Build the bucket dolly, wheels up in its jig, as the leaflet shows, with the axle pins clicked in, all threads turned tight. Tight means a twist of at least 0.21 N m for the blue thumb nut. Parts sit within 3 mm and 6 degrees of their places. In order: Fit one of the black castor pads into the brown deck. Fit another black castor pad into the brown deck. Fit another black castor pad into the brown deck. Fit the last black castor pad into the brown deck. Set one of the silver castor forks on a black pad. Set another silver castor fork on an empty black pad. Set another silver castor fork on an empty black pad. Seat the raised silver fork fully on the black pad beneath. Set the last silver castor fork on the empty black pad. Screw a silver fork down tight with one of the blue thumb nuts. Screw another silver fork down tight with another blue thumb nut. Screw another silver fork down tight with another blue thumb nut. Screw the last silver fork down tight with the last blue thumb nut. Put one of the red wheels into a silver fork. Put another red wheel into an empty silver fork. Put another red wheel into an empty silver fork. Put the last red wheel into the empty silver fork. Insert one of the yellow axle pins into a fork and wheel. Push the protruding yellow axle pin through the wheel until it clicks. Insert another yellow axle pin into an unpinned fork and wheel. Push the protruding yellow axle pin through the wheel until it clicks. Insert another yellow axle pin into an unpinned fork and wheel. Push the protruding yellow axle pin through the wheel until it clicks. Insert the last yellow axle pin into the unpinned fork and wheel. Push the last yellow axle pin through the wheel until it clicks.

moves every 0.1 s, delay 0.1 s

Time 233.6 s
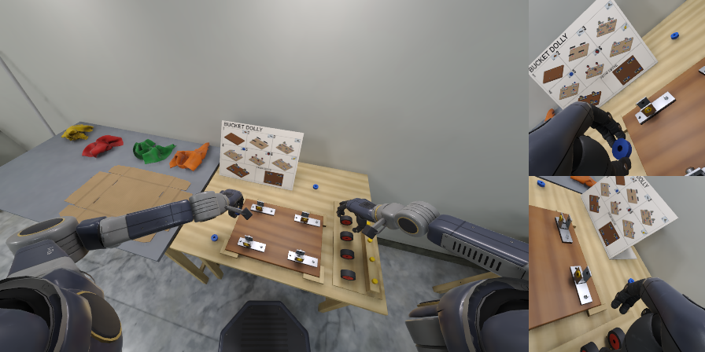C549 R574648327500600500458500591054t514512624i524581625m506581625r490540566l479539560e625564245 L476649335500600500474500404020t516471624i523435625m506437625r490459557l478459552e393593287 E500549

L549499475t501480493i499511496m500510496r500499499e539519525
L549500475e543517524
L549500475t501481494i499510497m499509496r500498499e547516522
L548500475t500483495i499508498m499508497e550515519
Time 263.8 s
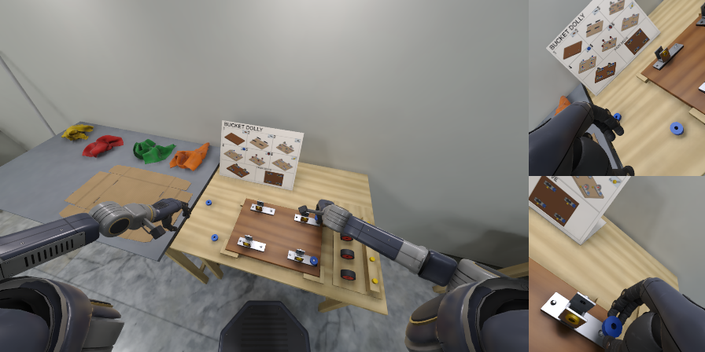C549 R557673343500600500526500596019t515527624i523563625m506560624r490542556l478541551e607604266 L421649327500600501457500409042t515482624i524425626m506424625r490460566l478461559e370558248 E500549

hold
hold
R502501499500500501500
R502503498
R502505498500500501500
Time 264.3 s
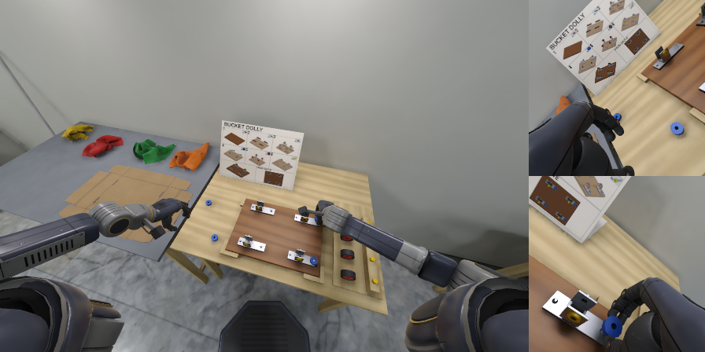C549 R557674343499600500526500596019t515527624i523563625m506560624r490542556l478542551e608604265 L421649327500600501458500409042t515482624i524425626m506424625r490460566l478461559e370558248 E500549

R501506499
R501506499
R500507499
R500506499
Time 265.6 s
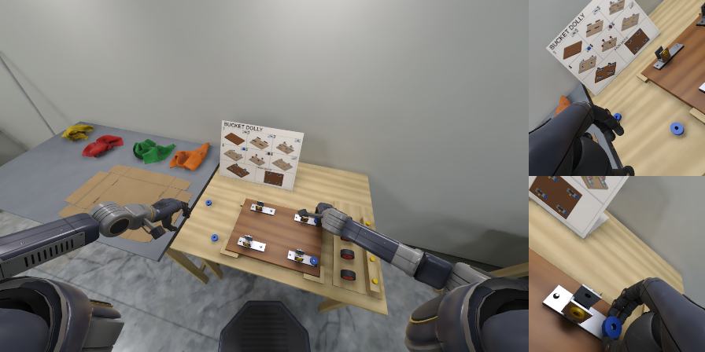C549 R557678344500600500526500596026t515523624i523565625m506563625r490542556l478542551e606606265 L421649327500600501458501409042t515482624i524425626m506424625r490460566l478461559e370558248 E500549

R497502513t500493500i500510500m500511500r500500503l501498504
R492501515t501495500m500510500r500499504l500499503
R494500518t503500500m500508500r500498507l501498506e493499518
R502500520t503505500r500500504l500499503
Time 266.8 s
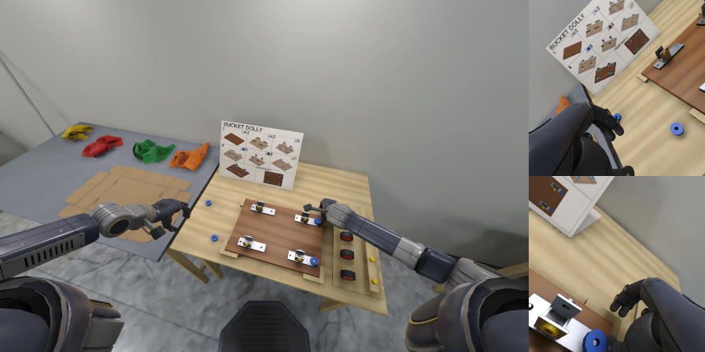C549 R561678347500600500527500596036t510524623i524575625m506575625r490540566l479539559e606605266 L420649327500600501458500409042t515482624i524425626m506424625r490460566l478461559e370558247 E500549

R479500501t501489502
R482500510t506493501
R491500516t509498501
R501499519t511505501
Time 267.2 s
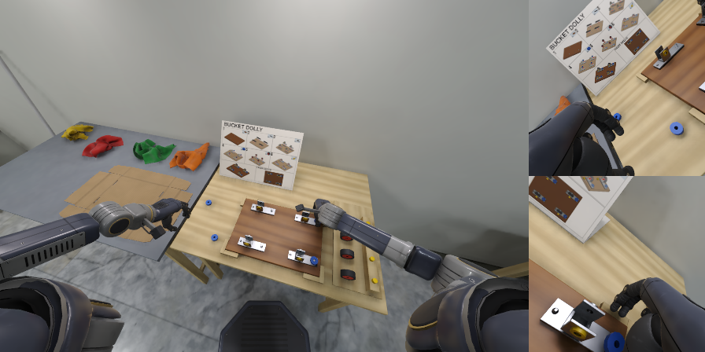C549 R555678350500600499526501596055t510505624i524575625m506575625r490540566l479539559e603607271 L421649327500600501458501409042t515482624i524425626m506424625r490460566l478461559e371558248 E500549

R512499515t508509501e502493508
R519499508t503513500
R522499498t498513499
R521499488t494511499
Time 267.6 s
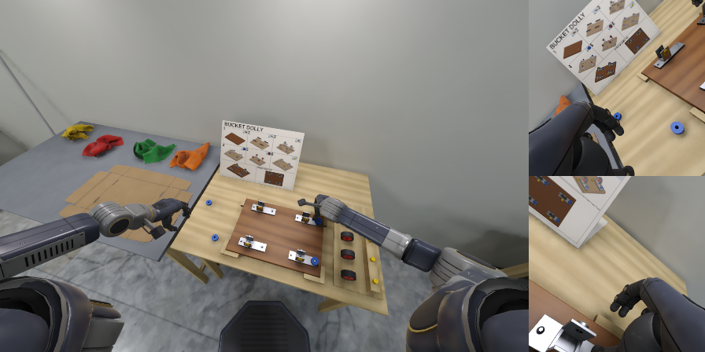C549 R560678354499600500527500596042t526518624i524575625m506575625r490540566l479539559e605605271 L421649327500600500458500409042t515482624i524425626m506424625r490460566l478461559e371558247 E500549

R513501481t489503500
R502502478t490494501
R490502481t489487502
R480502488t494482502e494506502
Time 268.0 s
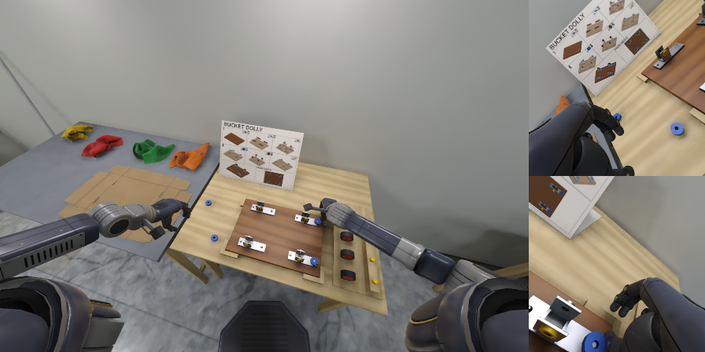C549 R561678347500600500527500596031t512529622i524575625m506575625r490540566l479539559e606605265 L420649327500600501458500409042t515482624i524425626m506424625r490460566l478461559e370558247 E500549

R477501500t499483502e491505512
R479500509t505487501
R489500516t509495501
R501499519t510502501
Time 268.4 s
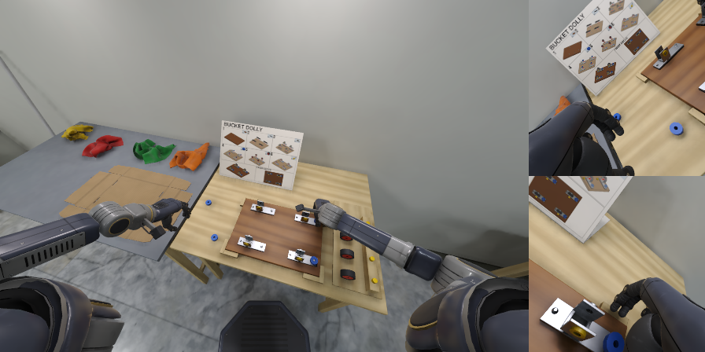C549 R555678350500600500526500596055t509505624i524575625m506575625r490540566l479539559e603607271 L421649327500600501458501409042t515482624i524425626m506424625r490460566l478461559e371558248 E500549

R513499515t508508501
R520499508t504512500
R522499498t499514500
R521500489t495513500e511495487
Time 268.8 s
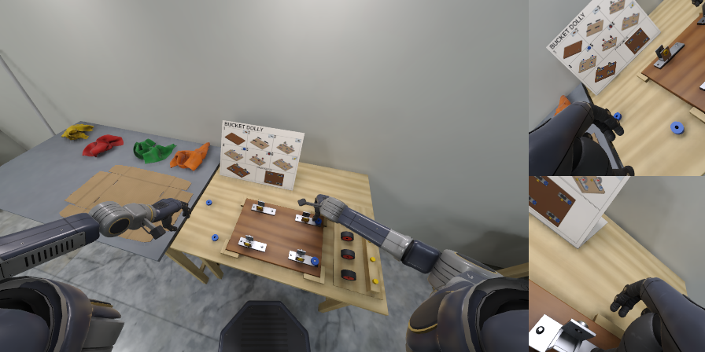C549 R560678353499600500527500596048t529512624i524575625m506575625r490540566l479539559e604606270 L421649327500600501458501409042t515482624i524425626m506424625r490460566l478461559e371558247 E500549

R515500482t488509500e510496485
R507501479t481503500e506500486
R498501482t477493501
R491501487t475484503
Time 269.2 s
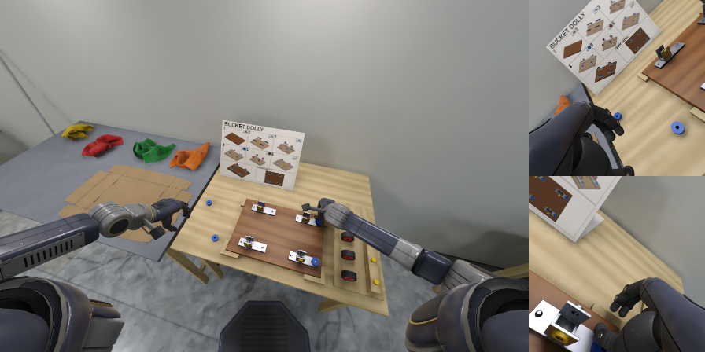C549 R560678347499600501527499596022t531537620i524575625m506575625r490540566l479539559e606606264 L421649326500600500457500409042t515482624i524425626m506424625r490460566l478461559e371558246 E500549

R489500495t475476503
R491501504t477471503
R499502511t477471501
R507502515t481477498
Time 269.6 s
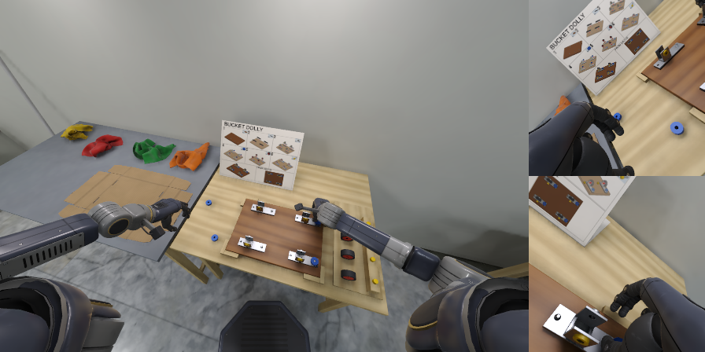C549 R554677351499600500527500596044t513516624i524575625m506575625r490540566l479539559e603608270 L421649327500600501458501409042t515482624i524425626m506424625r490460566l478461559e371558247 E500549

R517502512
R524501506t487493497e508491500
R527501497t486500498
R527501488t483507499
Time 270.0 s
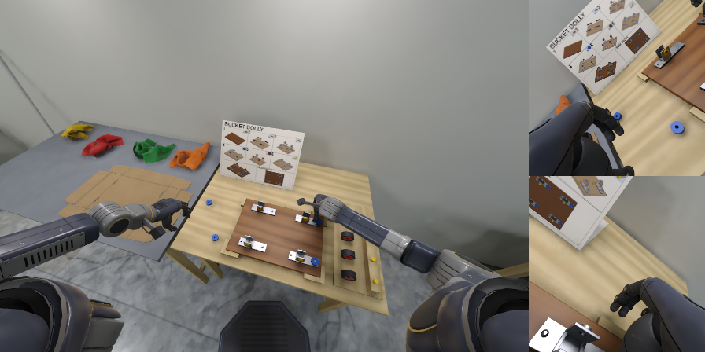C549 R559678353498600500527500596060t522500624i524575625m506575625r490540566l479539559e605606270 L421649327500600500457500409042t515482624i524425626m506424625r490460566l478461559e372558247 E500549

R521501481t479510499
R514502480t477511499
R501501487t479519498
R485501493t503512500
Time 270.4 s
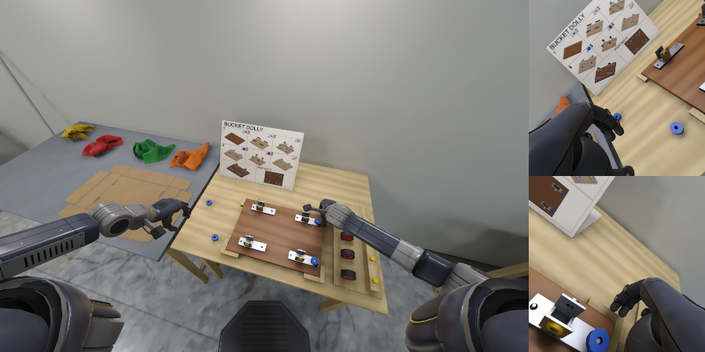C549 R561678347500600500527500596048t501512623i524575625m506575625r490540566l479539559e605607265 L421648327500600501457501409042t515482624i524425626m506424625r490460566l478461559e370558248 E500549

R481499503t512507501e492503512
R483499511t514503502e491501517
R491498516e493499517
R501498519t513511501
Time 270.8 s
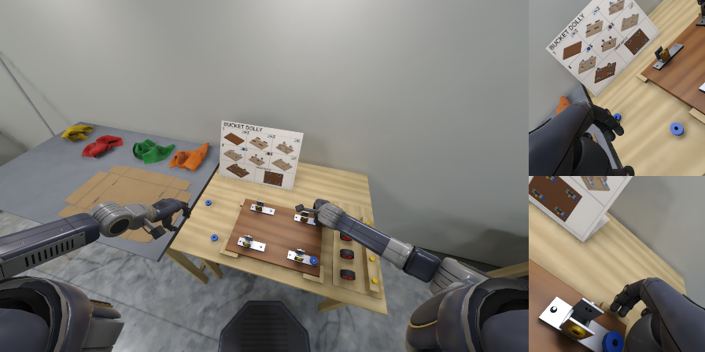C549 R555678350500600500526500597053t511507624i524575625m506575625r490540566l479539559e602608270 L421649327500600501457501409042t515482624i524425626m506424625r490460566l478461559e371558248 E500549

R513500516t508515500
R521500509t503515499
R523499497t499511499
R519499487t495505499
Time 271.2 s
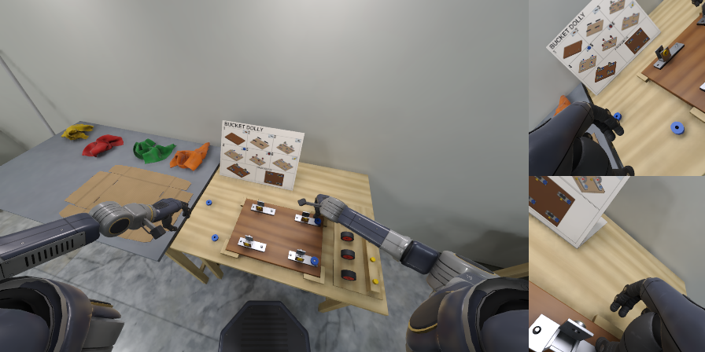C549 R561678353500600500527500596035t521525624i524575625m506575625r490540566l479539559e604606269 L421649327500600500457500409042t515482624i524425626m506424625r490460566l478461559e371558247 E500549

R508499481t495500500
R500500480t494495501e504501488
R497501486t495491501e502500494
R497501494t498488502
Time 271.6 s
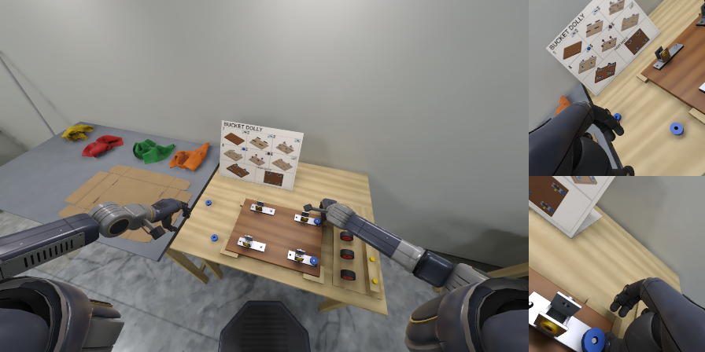C549 R562678347500600500526500596032t514528623i524575625m506575625r490540566l479539559e606606264 L420649327500600501458501409042t515482624i524425626m506424625r490460566l478461559e370558248 E500549

Rt500488501
Rt501490501
R498499499t502492501
R491499497t503495501
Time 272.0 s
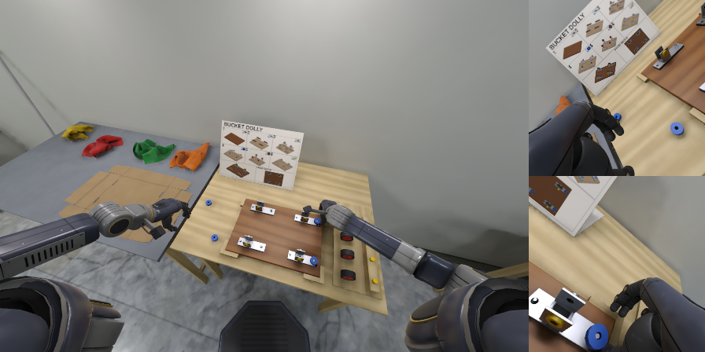C549 R562678347500600500526500596045t513515624i524575625m506575625r490540566l479539559e606606264 L421649327500600501457500409042t515482624i524425626m506424625r490460566l478461559e370558248 E500549

R485499496t502499500
R483500502t503501500
R485500511t503503500
R494500517t503505500
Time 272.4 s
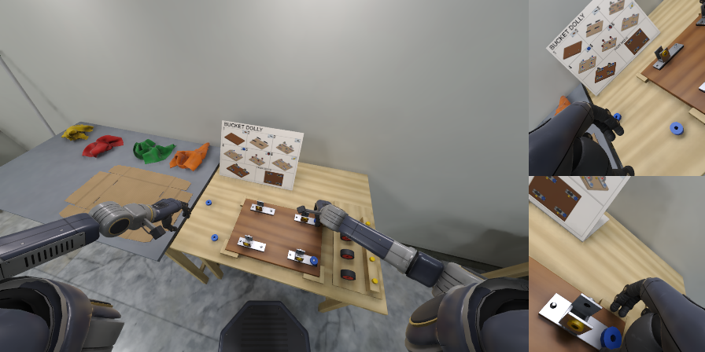C549 R555678348500600500526500596049t514511625i524575625m506575625r490540566l479539559e602609267 L421649327500600501458501409042t515482624i524425626m506424625r490460566l478461559e370558248 E500549

R504499519t503507500
R514499514t501509499e503493508
R520499507t498510499e508492501
R522499496t495508499e510494491
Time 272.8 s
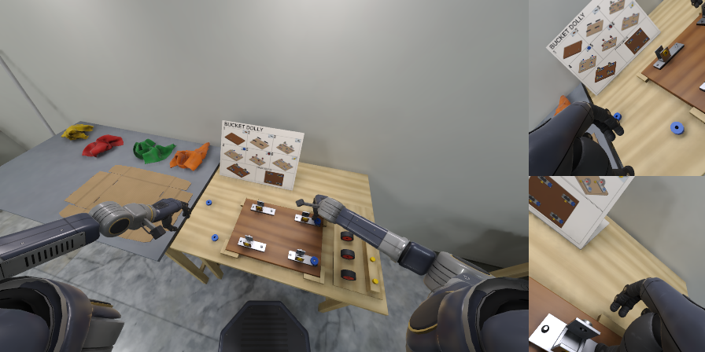C549 R558678354500600500526500596041t522519624i524575625m506575625r490540566l479539559e603607270 L421649327500600500457500409042t515482624i524425626m506424625r490460566l478461559e371558247 E500549

R520500487t493503500e510496485
R511500481t492498500
R500501479t494494501
R488501483t497492501
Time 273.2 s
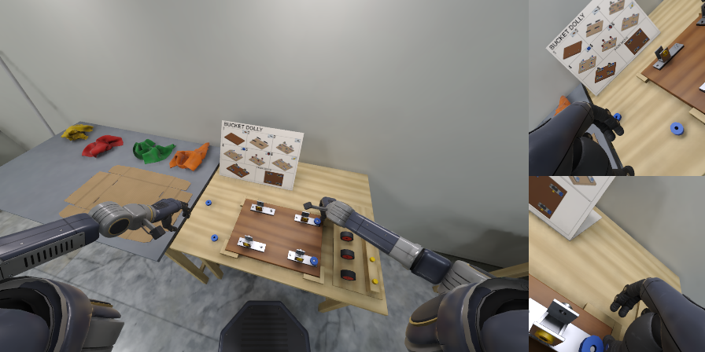C549 R562678348500600500527500596035t513525623i524575625m506575625r490540566l479539559e605607264 L420649327500600501458500409042t515482624i524425626m506424625r490460566l478461559e370558247 E500549

R482500491t499492501
R480500501t502492501
R482500510t507495501
R491499517t510501501
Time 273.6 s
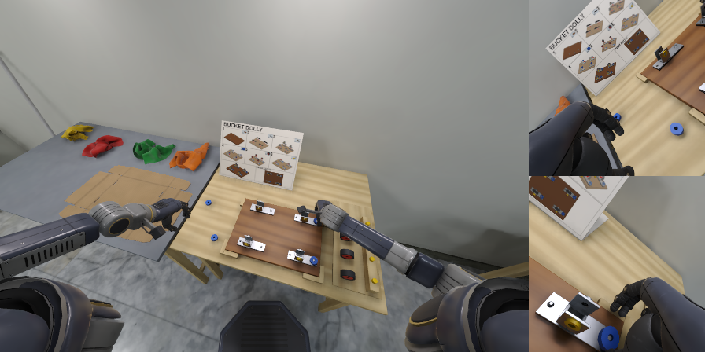C549 R555678348500600500526500597050t507510624i524575625m506575625r490540566l479539559e602609267 L421649327500600501458501409042t515482624i524425626m506424625r490460566l478461559e370558248 E500549

R502499519t510507500e497495516
R514499515t506511500
R521499508t502513499
R523499498t497512499
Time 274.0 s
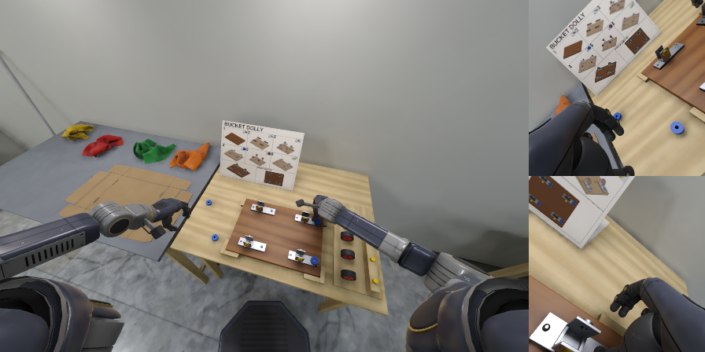C549 R558678354499600500526500596045t525515624i524575625m506575625r490540566l479539559e603608270 L421649327500600500458500409042t515482624i524425626m506424625r490460566l478461559e371558247 E500549

R521500489t494509499
R511501482t492502500
R501501479t490495501
R490501483t493491502e500503494
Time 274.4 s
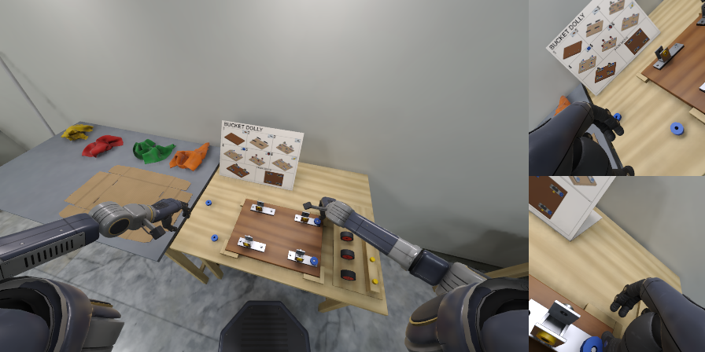C549 R562678349500600501527499596028t516532622i524575625m506575625r490540566l479539559e605608263 L420649327500600501458500409042t515482624i524425626m506424625r490460566l478461559e370558247 E500549

R482501487t495485503
R483500488t500485502
R487501485500497501500t505482503
R490501487500484501500t507480503
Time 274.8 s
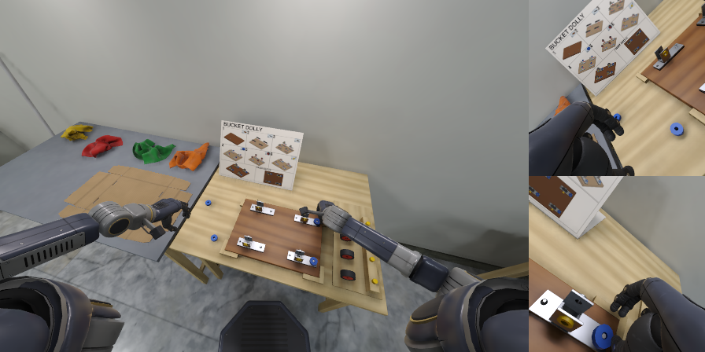C549 R558678344500600500525500597036t506524623i524575625m506575625r490540566l479539559e604609261 L420649326500600500457500409042t515482624i524425626m506424625r490460566l478461559e370558247 E500549

R494500494500470500500t511486502e522469508
R500500498500464499500t504500500e526454520
R502500500500466500500t502505500
R503499501500479501500t500506499m501500500
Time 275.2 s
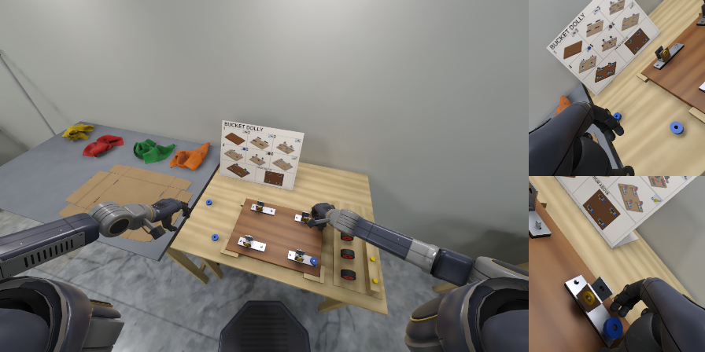C549 R556678343501600500477500597046t515514625i524575625m506575625r490540566l479539559e614592269 L421649327500600501458501409042t515482624i524425626m506424625r490460566l478461559e370558248 E500549

hold
R501499498500499500500t500502500
hold
hold
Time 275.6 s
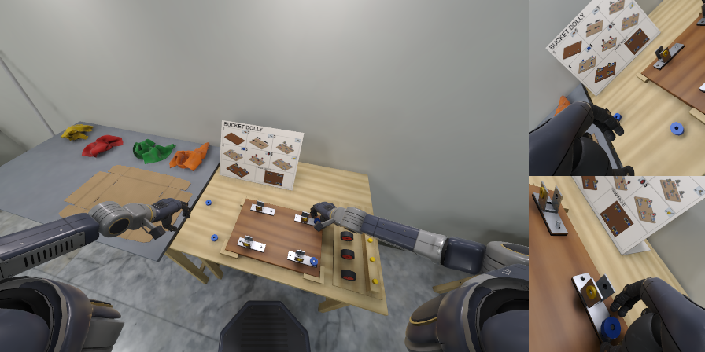C549 R557678343500600500471500596042t515518624i524575625m507575625r490540566l479539559e615589270 L421649327500600501458501409042t515482624i524425626m506424625r490460566l478461559e370558248 E500549

hold
hold
R501500500
hold
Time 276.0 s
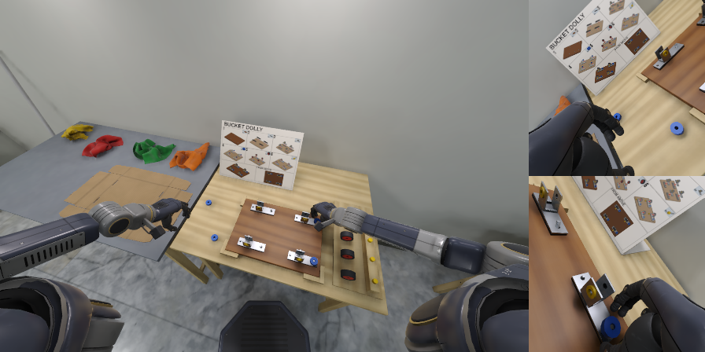C549 R557678343500600500471500596042t515518625i524575625m507575625r490540566l479539559e615589270 L421649327500600501458500409042t515482624i524425626m506424625r490460566l478461559e370558248 E500549

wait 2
R499499498500501500500t500505500i500495500m500495500
R499499498500502500500
R499500497t500505500i500495500m500495500
R500500497500501500500t500505500i500496500m500495500
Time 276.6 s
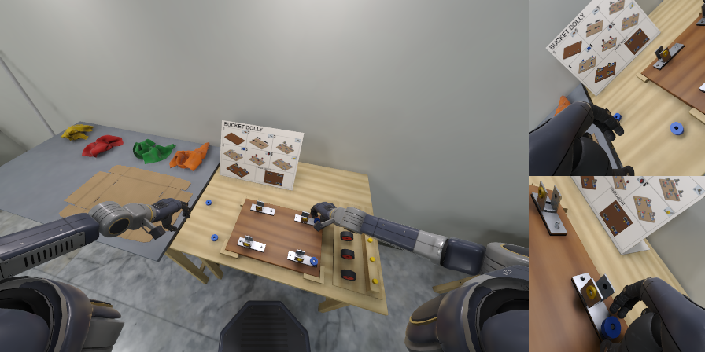C549 R557678343500600500473500596033t515522625i523571625m507571625r490540566l479539559e614590269 L421649327500600501458500409042t515482624i524425626m506424625r490460566l478461559e370558248 E500549

R500499498500502500500t500505500i500496500m500495500
R500499499500503500500t500505500i500496500m500495500
R500500499500504500500t500505500i500495500m500495500
R500500499500504500500t500501500i500495500m500495500
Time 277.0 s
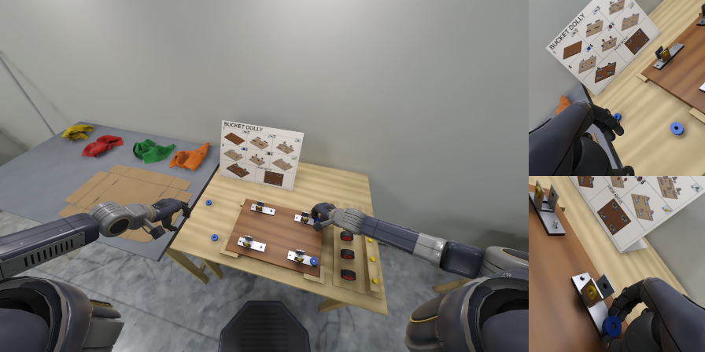C549 R557678342500600500476500597024t515527625i524566625m507566625r490540566l479539559e614592268 L421649327500600501458500409042t515482624i524425626m506424625r490460566l478461559e370558248 E500549

R500500499500503500500t501513496i499495498m499495498r500500499l500500499
R500501499500504500500t503526491i498490496m499490495r500500497l500500497
R500501499500510500500t505536484i498485494m499485492
R500500499500516500500t506534485r500500497l501501497
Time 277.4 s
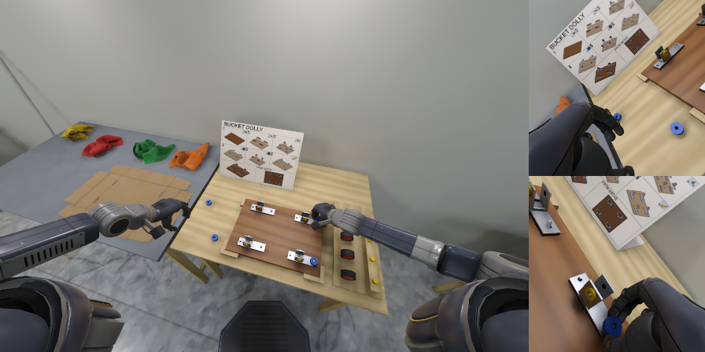C549 R556678342500600500483500599020t513529624i523564625m506564625r490540564l479539557e612596265 L421649327500600501458500409042t515482624i524425626m506424625r490460566l478461559e370558248 E500549

R500500500500518500500i498484495m499484493r500500497
R501499500501518500500l501501498
R501499500501519500500t510533486r500500497l500500498
R501500500500519500500e484519498
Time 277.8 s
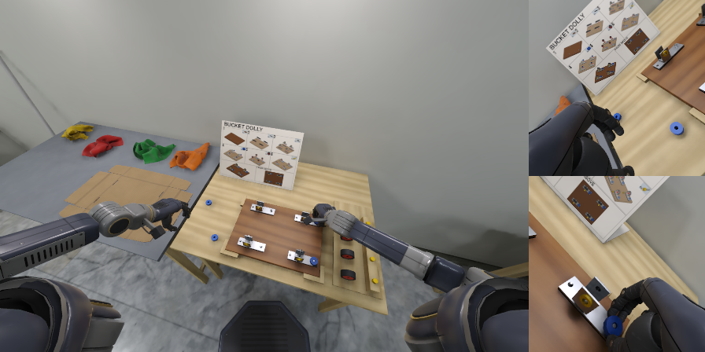C549 R556678342500600501510500600018t510530624i524563625m506565625r490540561l479540554e606607260 L421649327500600501458500409042t515482624i524425626m506424625r490460566l478461559e370558248 E500549

R501500500500519500500t512533485m499483492r500501497l500500498
R501500500500519499500
R501500500500519499500t514534485r500501498l500501498
R501500500500519500500
